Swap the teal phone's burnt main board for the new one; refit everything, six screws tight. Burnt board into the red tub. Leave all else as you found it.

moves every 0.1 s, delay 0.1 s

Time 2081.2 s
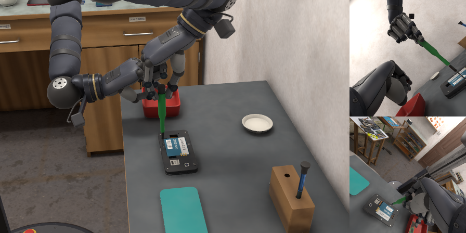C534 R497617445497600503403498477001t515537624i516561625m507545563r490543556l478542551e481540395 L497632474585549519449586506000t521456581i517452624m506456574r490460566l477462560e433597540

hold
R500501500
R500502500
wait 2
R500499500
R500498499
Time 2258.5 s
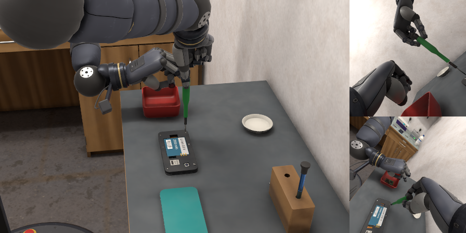C534 R509616457505600501506499600001t516537624i515562625m507545563r490543556l478542551e466544370 L509632487585549519449586506000t521456581i517452624m506456574r490460566l477462560e438595550

R500501499504477500500
R501501500504465500500
R501500501502455500500e518506532
R502499502501450500500
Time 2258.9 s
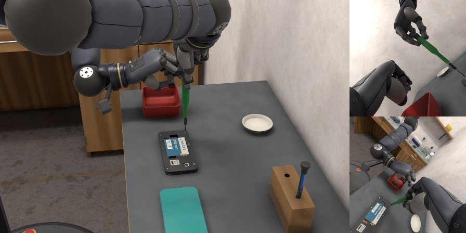C534 R509616457503600508459494591001t516537624i515562625m507545563r490543556l478542551e470548378 L509632487585549519449586506000t521456581i517452624m506456574r490460566l477462560e438594550

R502499502500449500500
R501500502499449500500e524494554
R501500502499449500500t501517494i503481493
R501499501499449499500
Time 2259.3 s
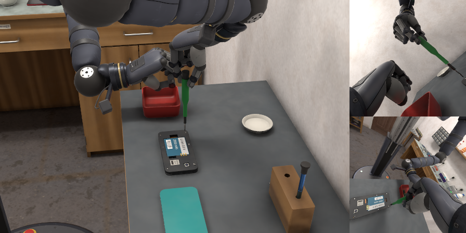C534 R510616458496600508408493539001t516537624i515562625m507545563r490543556l478542551e480546399 L509632487585549519449586506000t521456581i517452624m506456574r490460566l477462560e438594550

R500500501499451499500
R501499501499459499500e508491539
R501500500499470500500
R501500499499484500500
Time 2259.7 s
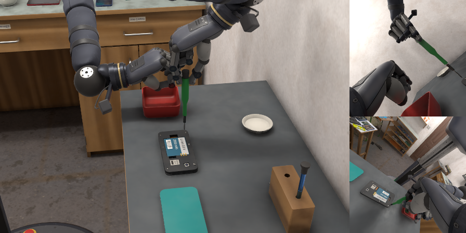C534 R509616458493600506401494485001t516537624i515562625m507545563r490543556l478542551e483544413 L509632487585549519449586506000t521456581i517452624m506456574r490460566l477462560e438594550

R500502499
R500502499499499499500
hold
hold
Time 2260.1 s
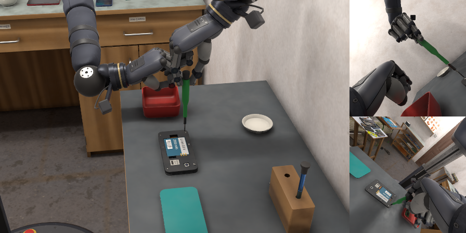C534 R510616458493600504403494476001t516537624i515562625m507545563r490543556l478542551e483544417 L509632487585549519449586506000t521456581i517452624m506456574r490460566l477462560e438594550

hold
R501500501
R501501500
hold
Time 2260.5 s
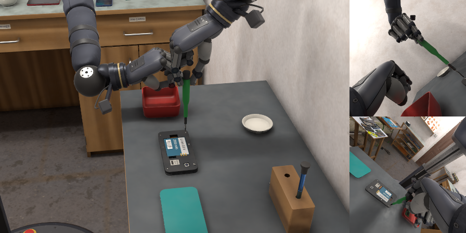C534 R510616458493600504403494476001t516537624i515562625m507545563r490543556l478542551e483543417 L509632487585549519449586506000t521456581i517452624m506456574r490460566l477462560e438594550

hold
hold
R500501500
R500503500
hold
